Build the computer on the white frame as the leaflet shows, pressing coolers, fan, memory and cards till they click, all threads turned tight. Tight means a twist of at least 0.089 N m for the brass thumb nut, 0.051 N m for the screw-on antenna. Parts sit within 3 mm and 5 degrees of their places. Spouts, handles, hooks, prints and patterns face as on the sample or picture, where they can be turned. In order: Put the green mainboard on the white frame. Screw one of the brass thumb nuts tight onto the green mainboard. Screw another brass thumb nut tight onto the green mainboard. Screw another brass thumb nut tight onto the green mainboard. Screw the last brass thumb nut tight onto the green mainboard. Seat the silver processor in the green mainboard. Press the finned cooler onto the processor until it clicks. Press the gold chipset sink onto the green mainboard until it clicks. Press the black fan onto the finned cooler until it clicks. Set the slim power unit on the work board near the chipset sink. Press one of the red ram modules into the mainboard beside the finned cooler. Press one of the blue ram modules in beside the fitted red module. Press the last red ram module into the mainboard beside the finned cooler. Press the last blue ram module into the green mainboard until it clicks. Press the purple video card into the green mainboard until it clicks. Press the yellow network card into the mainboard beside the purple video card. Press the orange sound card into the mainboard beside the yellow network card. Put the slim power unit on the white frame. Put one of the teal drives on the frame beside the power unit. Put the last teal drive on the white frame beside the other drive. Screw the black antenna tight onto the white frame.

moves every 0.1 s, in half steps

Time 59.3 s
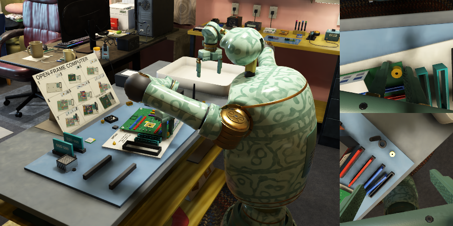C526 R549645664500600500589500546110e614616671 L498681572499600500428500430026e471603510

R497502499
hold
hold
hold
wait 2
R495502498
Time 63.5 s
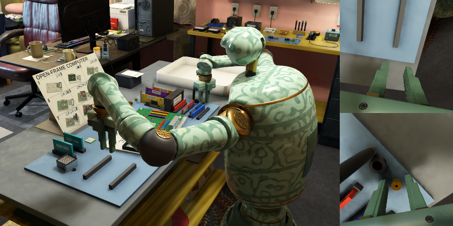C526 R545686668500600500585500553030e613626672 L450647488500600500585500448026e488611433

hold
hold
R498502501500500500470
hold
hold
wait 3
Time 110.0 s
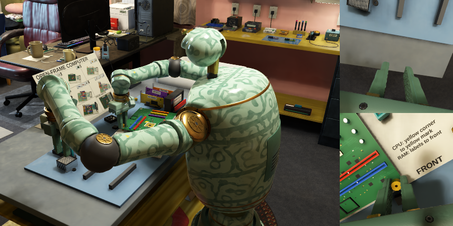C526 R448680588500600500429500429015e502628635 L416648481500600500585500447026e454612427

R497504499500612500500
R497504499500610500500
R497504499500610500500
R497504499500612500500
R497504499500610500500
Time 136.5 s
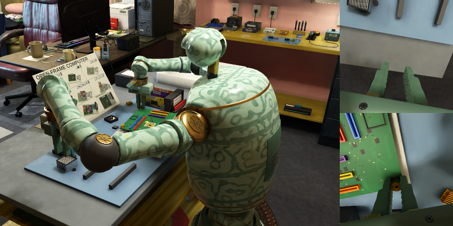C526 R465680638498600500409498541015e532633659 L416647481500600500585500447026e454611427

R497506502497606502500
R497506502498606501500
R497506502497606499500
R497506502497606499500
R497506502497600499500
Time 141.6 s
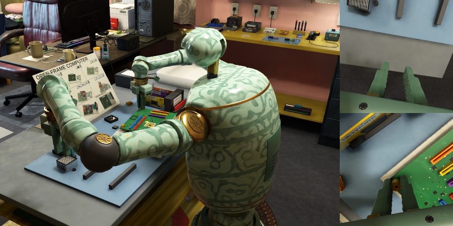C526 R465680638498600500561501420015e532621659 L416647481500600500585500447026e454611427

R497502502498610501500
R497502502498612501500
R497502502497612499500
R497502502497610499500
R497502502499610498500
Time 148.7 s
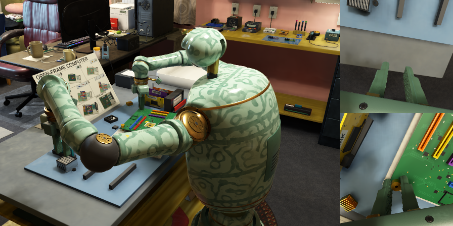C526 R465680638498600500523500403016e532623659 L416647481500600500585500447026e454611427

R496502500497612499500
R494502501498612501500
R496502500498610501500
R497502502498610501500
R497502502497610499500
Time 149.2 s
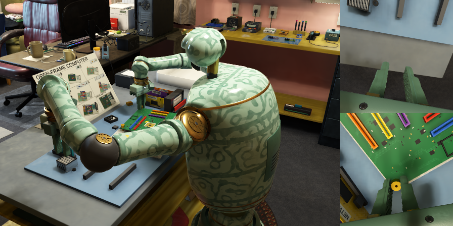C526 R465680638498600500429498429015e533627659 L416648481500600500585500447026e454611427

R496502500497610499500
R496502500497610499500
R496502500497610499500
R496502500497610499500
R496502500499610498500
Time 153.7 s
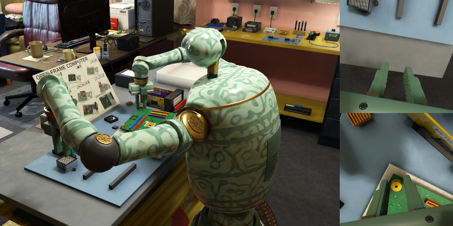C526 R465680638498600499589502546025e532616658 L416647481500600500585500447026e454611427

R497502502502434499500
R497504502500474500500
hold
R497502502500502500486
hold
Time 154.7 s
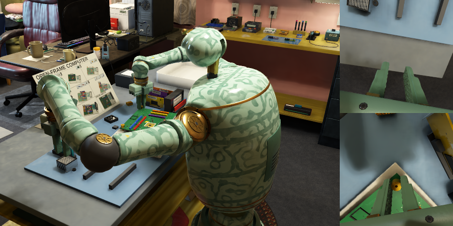C526 R465680638498600500580502560016e532616658 L416647481500600500585500447026e454611427

R497504502497606499500
R497504502498610501500
R497504502498610501500
R497504502498610501500
R496504500499610498500
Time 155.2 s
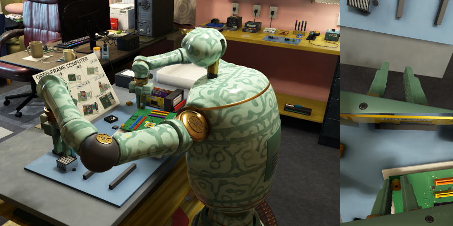C526 R465680638498600500594502466016e532619659 L416647481500600500585500447026e454611427

R496504500497610499500
R496504500498610501500
R496504500498610501500
R497504502499610498500
R497504502497612499500
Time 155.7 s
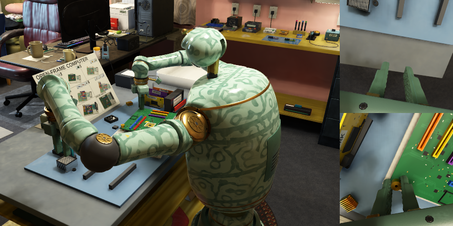C526 R465680638498600500522500403016e532623659 L416647481500600500585500447026e454611427

R497504502497612499500
R497504502499610498500
R497504502499610498500
R496504500500612500500
R496504500498614501500
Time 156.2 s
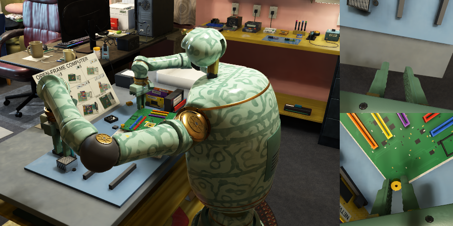C526 R465680638498600500429498429016e532627659 L416648481500600500585500447026e454611427

R496504500497612499500
R496504500497610499500
R496504500497610499500
R496504500498612501500
R497504502500612500500
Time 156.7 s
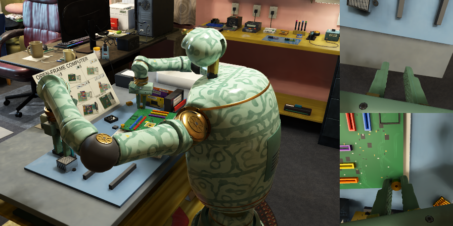C526 R465680638498600499403498523016e533632659 L416647481500600500585500447026e454611427

R497504502499612498500
R497504502497604499500
R497504502498568501500
R497504502500526500500
hold
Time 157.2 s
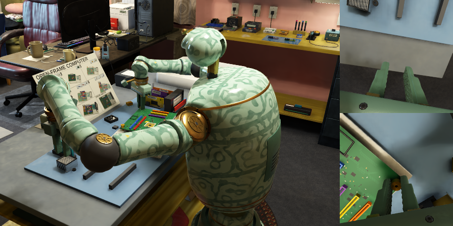C526 R465680638498600500440499580016e532636659 L416647481500600500585500447026e454611427

hold
hold
R496504500499522498500
R496504500499542498500
R496504500500534500500
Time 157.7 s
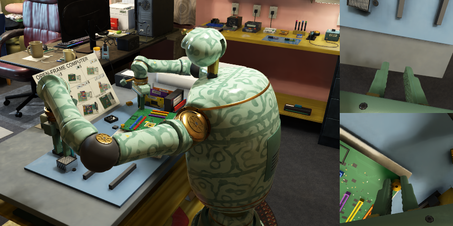C526 R465680638498600500456499590015e532637658 L416648481500600500585500447026e454611427

hold
R498504501
hold
R498504501498500501511
hold
hold
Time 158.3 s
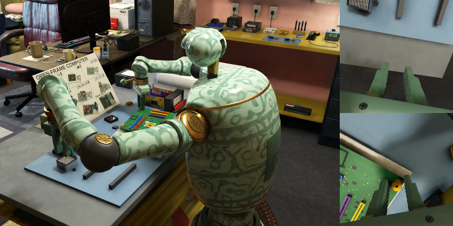C526 R465680638497600499459500591026e532637658 L416647481500600500585500447026e454611427

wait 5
R496502500
hold
hold
hold
R497484502 L496506514500500500520
R497464504 L498512529
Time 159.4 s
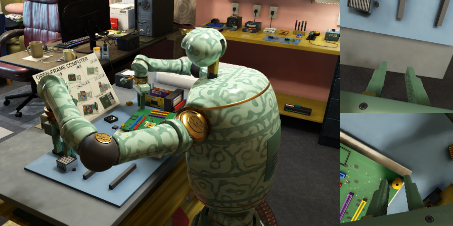C526 R465677638497600499459500591026e532636658 L415648483500600500585500447045e454611427

R504456507 L499518556
R517458514 L498524579500498500500
R536452528 L497530600
R556448538501500497500 L497534614500498500500
R572442547 L499536620500498500500
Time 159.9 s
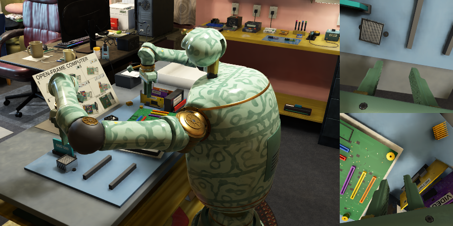C526 R475664644498600500458499591026e539629662 L416655507500600499586499449046e444608441

R582442552 L499536620502496499500
R589444556 L499534620
R591448557498498497500 L497534621503498501500
R591452557 L497536621501498502500
R588458554 L497536621
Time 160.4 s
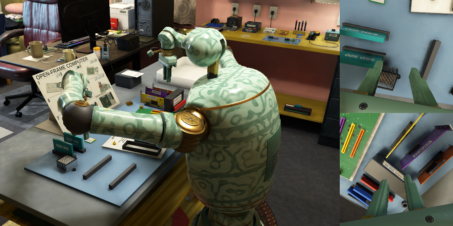C526 R499649658498600500458500591026e562620666 L416664538500600499587499451046e433609467

R579468550501500497500 L497536621503496501500
R567480542 L498536618
R547500531 L496534608500498500500
R528512521 L496534594500498500500
R510514510 L495552569
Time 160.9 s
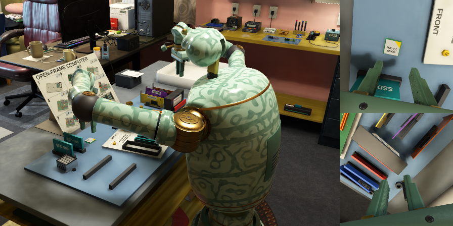C526 R513647666499600500458500591026e577619665 L416672565501600499588499453046e432614495

L495568544
L496560521
R497502502 L495538507
L495518503
hold
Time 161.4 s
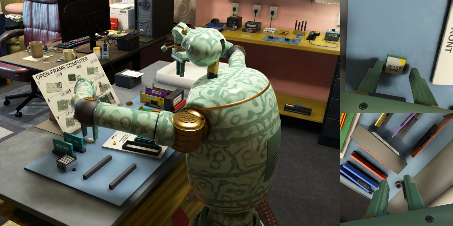C526 R513647666500600500458500591026e577620665 L416682568500600500588500453046e432621501

hold
hold
L494512501
L491520500500498500500
L491524500
L494520501
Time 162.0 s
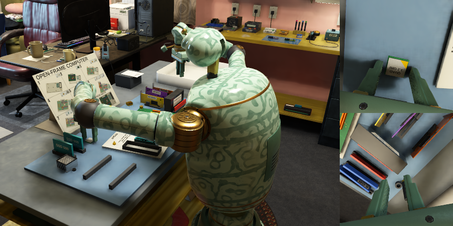C526 R513647666500600500458500591026e577620665 L415686568500600500589500454046e432623501

L495514503
hold
hold
L497502504500500500460
L497502504500500500460
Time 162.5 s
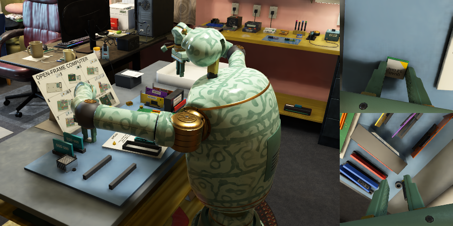C526 R513647666499600500458500591026e577620665 L416686568500600500589500454030e432623501

L495506503500500500467
L495506503
hold
hold
L495476503
L497448504
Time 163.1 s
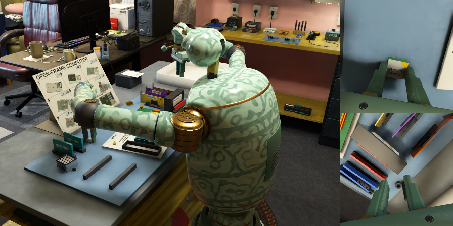C526 R513647666500600500458500591026e577620665 L415685568500600500589500454031e432622501

L508428509500490500500
R498502501 L524432514499478498500
L551448526499458498500
L576470538500438500500
L597484546500420500500
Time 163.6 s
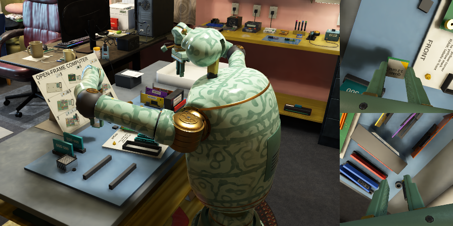C526 R513647666500600500458500591026e577620665 L426669573500600501598500481031e433614503

L606490550500412500500
L612496552500408500500
L612500552499406498500
L612506552502406499500
L612512552502408499500
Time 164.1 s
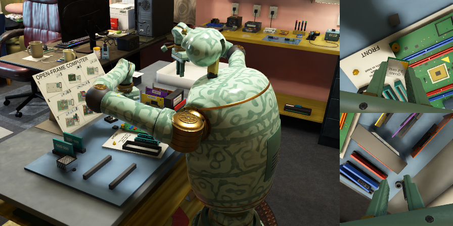C526 R513647666500600500458500591026e577620665 L456668586499600500580501560031e438616517

L603516548500416500500
L590522541500426500500
L565534530502446499500
L539542520502466499500
L515534510499484498500
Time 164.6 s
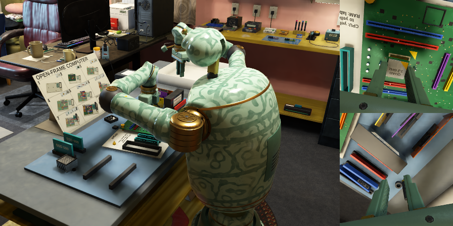C526 R513647666500600500458500591026e577620665 L477674595498600501534500594031e446624530

L503522505499494498500
L499512503
hold
hold
L498506501
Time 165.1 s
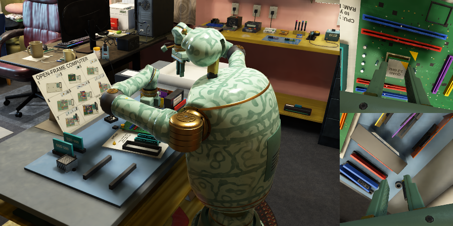C526 R513647666500600500458500591026e577620665 L478677595499600500532500595031e446626530

L498512501
L498514501
L498512501502502499500
L498512501
L498510501
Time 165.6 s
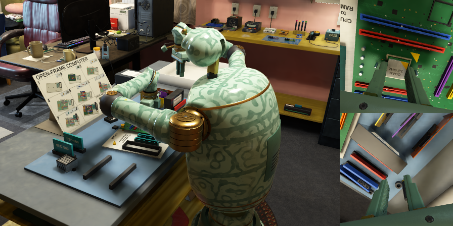C526 R513647666500600500458500591026e577620665 L478680595499600501533499595031e446627530

L499510503
L499508503
L498506501
hold
hold
L497504502500500500511
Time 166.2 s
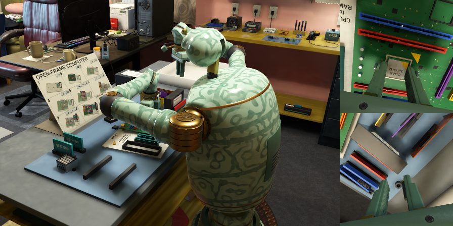C526 R513647666500600500458500591026e577620665 L478681595499600501533499595031e446628530

hold
hold
L499504503
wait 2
L499486503
L497470499497500499528
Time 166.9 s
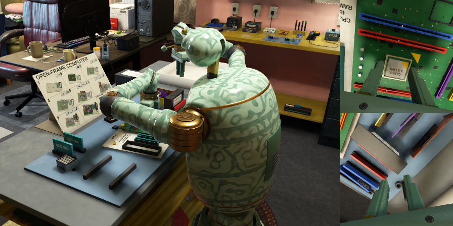C526 R513647666500600500458500591026e577620665 L478680595499600501533499595042e446627530

L489462492499496498500
L476466481500488500500
L458468462500478500500
L441470444500470500500
L425472427500464500500
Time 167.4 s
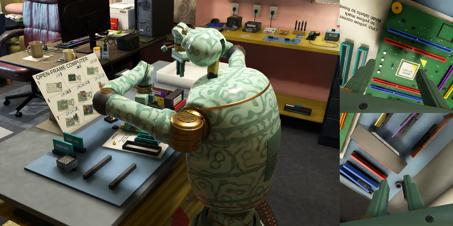C526 R513647666499600500458500591026e577620665 L470670587499600501519499598070e440622521

L415476417497458499500e456488405
L410478413497456499500
L410482413499456498500
L411484415500454500500
L411486415497454499500
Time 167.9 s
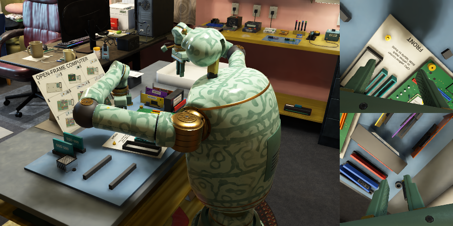C526 R513647666499600500458500591026e577620665 L448663564500600501479499598070e431621495

L410488413497456499500
L408490414498456501500
L410494413498454501500
L410496413498454501500
L410498413499456498500
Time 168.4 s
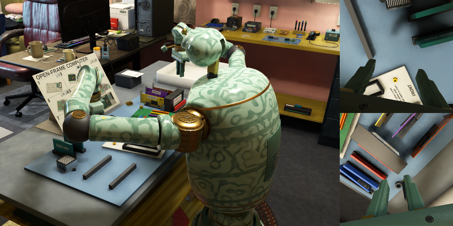C526 R513647666499600500458500591026e577620665 L425660541499600501442499581070e430620471

L411500415499456498500
L417506422498460501500
L429520434498466501500
L449562453498476501500
L466596473500484500500
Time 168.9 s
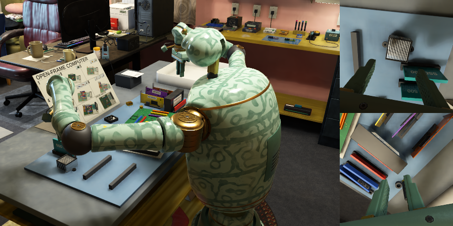C526 R513647666499600500458500591026e577619665 L406665521500600500418500558070e433622458

L482576489
L492530498
hold
hold
L499514503
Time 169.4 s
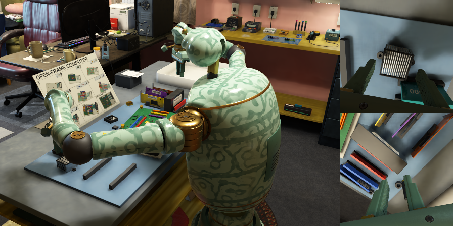C526 R513647666499600500458500591026e577619665 L404674520500600500417500555070e434627457

L500524504498500501500
L500530504
L499534503
L498534501
L498530501
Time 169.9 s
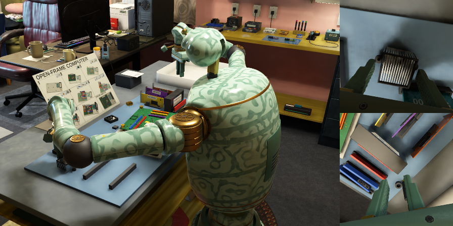C526 R513647666500600500458500591026e577620665 L405681520499600500417500555070e434631457

L497518502
hold
hold
L497502502500500500460
L497502502500500500460
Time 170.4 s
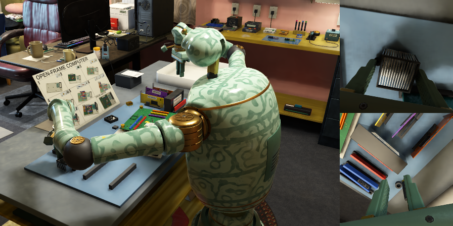C526 R513647666500600500458500591026e577620665 L405683520499600500417499555054e434632457

L497504502500500500460
L498504501500500500490
L498504501500500500490
L497504502500500500490
hold
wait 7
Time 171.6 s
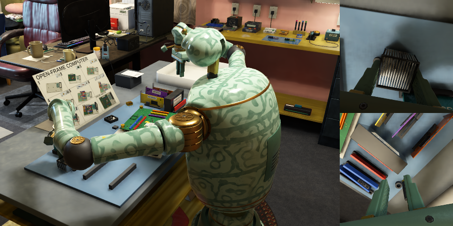C526 R513647666500600500458500591026e577620665 L405683520499600500417499555052e434632457

L497476502
L497444502
L497412502
L497400504
L504418511499504498500
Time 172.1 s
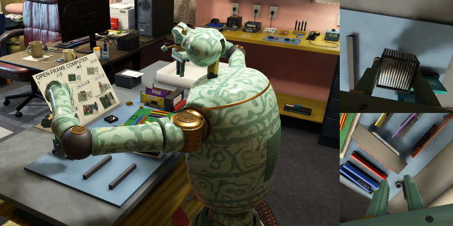C526 R513647666500600500458500591026e577619665 L405664521499600500417499555052e433624457

L517448522499510498500
L535472542499520498500
L552480560500530500500
L568486576500538500500
L580490586502542499500
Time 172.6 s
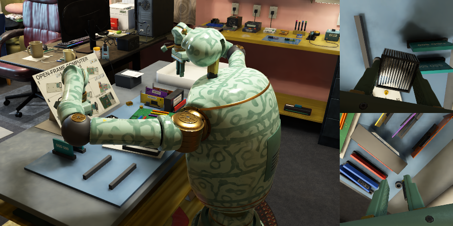C526 R513647666500600500458500591026e577620665 L419657535499600499433500574052e432618466

L584496588501544497500
L582498589501544497500
L583500591502544499500
L583502591502544499500
L583504591502544499500
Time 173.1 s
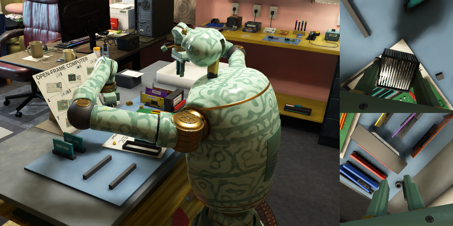C526 R513647666500600500458500591026e577619665 L442656558499600500468500595052e430616487

L583506591502544499500
L582510589502544499500
L585512590499546498500
L585514590499546498500
L582516589502544499500
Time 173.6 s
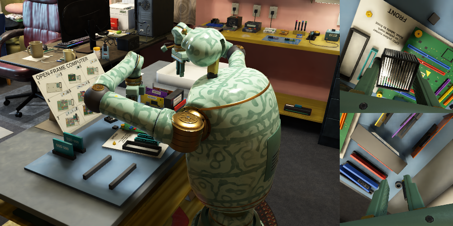C526 R513647666500600500458500591026e577619665 L465659581499600499509501600052e437615513

L574522582502538499500
L563530572502534499500
L545550551502524499500
L528566533502514499500
L509554516502506499500
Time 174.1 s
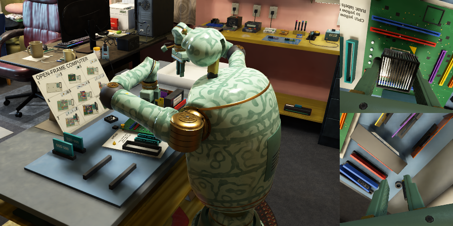C526 R513647666500600500458500591026e577620665 L478670595500600499532501595052e446620530

L499530507e499518503
hold
hold
hold
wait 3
L499502503
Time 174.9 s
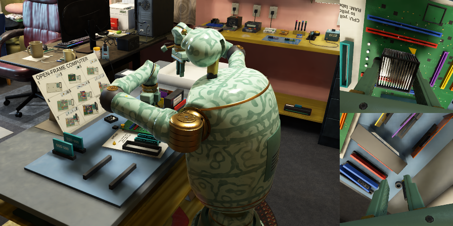C526 R513647666500600500458500591026e577620665 L478672595500600500532500595052e446623530

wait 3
L499504503500502500500
L501508502
L501510502
L498510501
L498514501
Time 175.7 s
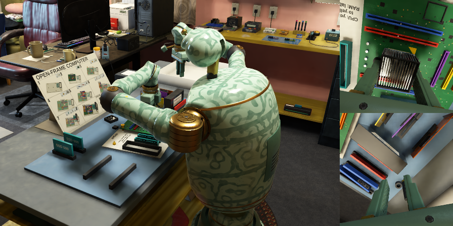C526 R513647666500600500458500591026e577620665 L478673595499600500533500595052e446624530

L498518501
L499522503
L499524503
L499524503
L499530503500500500500
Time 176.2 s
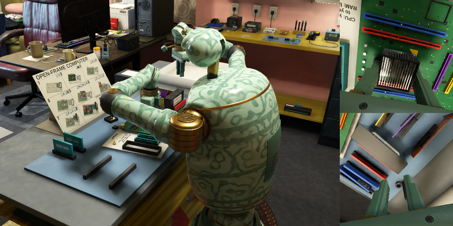C526 R513647666499600500458500591026e577620665 L478676595499600501532500595052e446626530

R495504503499500498500 L499536503
L499538503
R496504505 L499538503
L499534503
L499524503
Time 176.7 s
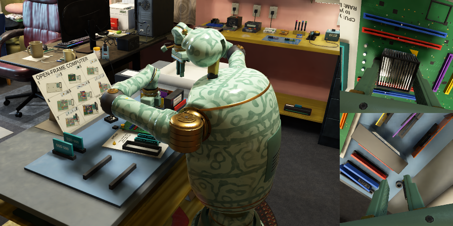C526 R513647666500600500458500591026e577620665 L478676595499600501532500595052e446626530

L499512503
L499504503
L499496503
hold
hold
L499498503
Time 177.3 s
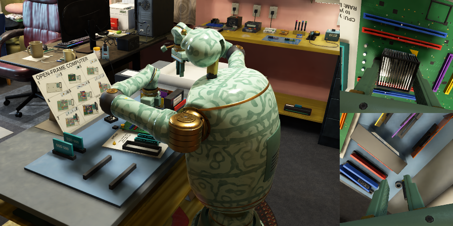C526 R513647666500600500458500591026e577620665 L478676595499600501532500595052e446625530

L499500503499500498511
hold
hold
hold
hold
hold
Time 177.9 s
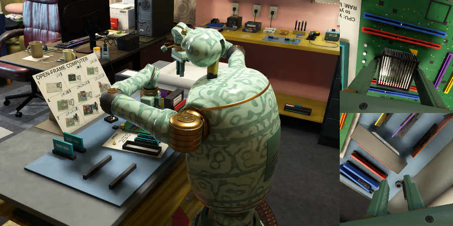C526 R513647666500600500458500591026e577620665 L478676595499600500532500595063e446625530

R484506500500500500516 L498472501
R467512498500498500500 L497442499
R439520498500494500500 L491442491
R415530495500492500500 L483458478
R391536494500492500500 L469468453
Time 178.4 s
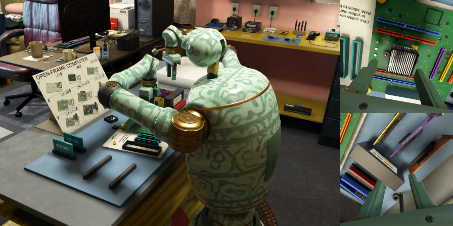C526 R499651665500600500454501589042e567620666 L476664591499600500532500595063e445618528

R379538492500490500500e417498496 L456468430
R373540491501490502500 L446470411
R374540493501490502500 L439470399
R373542494501490502500 L436472394
R373540494501490502500 L436476394e470484381
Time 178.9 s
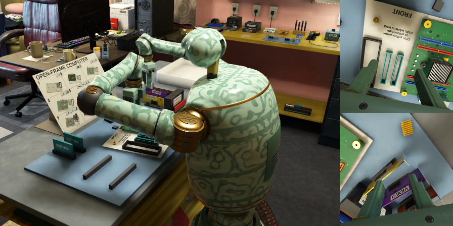C526 R470660663501600499447501585042e537622661 L464656569499600501532499595063e434613504

R382536495501490502500 L436478394
R398540498501492502500 L438480393
R424574499504494503500 L438482393
R448602502 L436482394
R472578504501498502500 L437484396
